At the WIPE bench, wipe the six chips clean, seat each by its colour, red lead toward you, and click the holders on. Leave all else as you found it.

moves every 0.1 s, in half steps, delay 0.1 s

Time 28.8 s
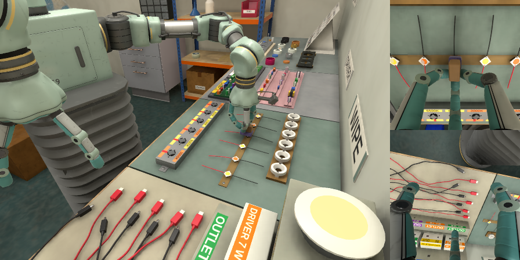C534 R433565330500600500573500568142t500418647i571541647m429541647e372522299 L533610413500600500504500400011t500516646i514490646m494497642e519542481

L526496486t501482490i486519488m503502498
L520488489t501483491i487519489m502501499
L512476497t501483491i485519488
L507460513t501483491i484520487
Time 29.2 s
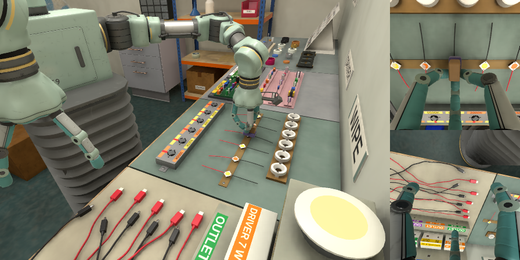C534 R433565330500600500573500568142t500418647i571541647m429541647e372522299 L536610411500600500504500400011t500516646i514490646m494497642e519542479

L507452531t501483491
L510456557t501483491
L512470575t501483491
L514486581t501483491
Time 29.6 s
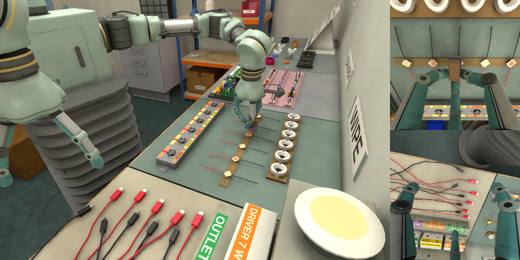C534 R433565330500600500573500568142t500418647i571541647m429541647e372522299 L538604416500600500504500400011t500516646i514490646m494497642e518539485

L512502573t501483491
L509518551t501483491
L505532532t501483491
L501538514t501483491
